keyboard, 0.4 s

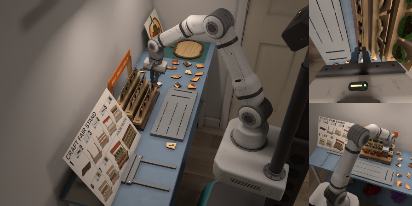R -10 1096 1450, -7 100 3, -96 -8 27, 12. Camera 2010, 0 65 76, 100 1 0

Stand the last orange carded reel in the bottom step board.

> a7 f5 w4 x12
